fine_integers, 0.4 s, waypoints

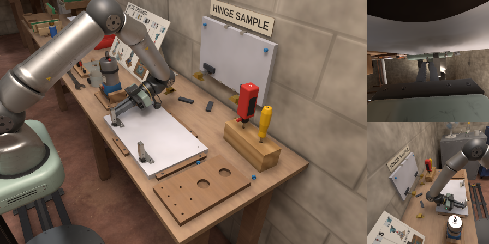R 374 62 53, -94 0 -35, 0 -100 0, 8. Camera 90 -778 624, 46 67 -58, 83 -56 1
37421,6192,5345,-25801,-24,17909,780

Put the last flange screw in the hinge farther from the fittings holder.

37416,6194,5111,-25810,-16,17877,40
